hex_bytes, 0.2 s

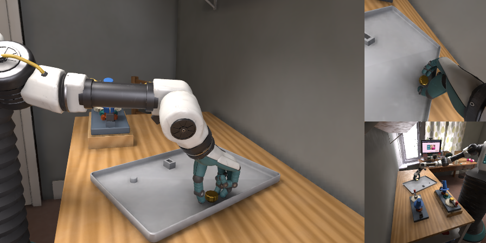R 79 334 554, 0 100 0, 80 0 60, 39, tips 15 20 124, 24 74 125, 6 75 125, -10 40 66, -22 39 60. Base. Camera 354, 1 29 96, 100 -4 0

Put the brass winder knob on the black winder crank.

800800800800800800A2A7FF8508007FF7B57FF8027B37FE800800800800800800800800800
